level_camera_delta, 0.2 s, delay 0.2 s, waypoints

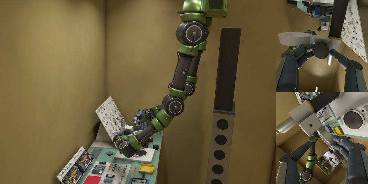R 20 633 1628, -21 34 -92, 54 82 18, 55, tips 0 -37 146, 12 36 147, -12 36 146. L -56 641 1540, 25 3 97, -97 -1 25, 40, tips 0 29 144, 12 -29 146, -12 -28 146. Base. Camera 1591, 1 23 97, 100 -3 0

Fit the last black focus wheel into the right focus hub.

R500500501500500500501t500500500i500500500m500500500 L500500500500500500515t500507501i500493500m500493500 B501500500
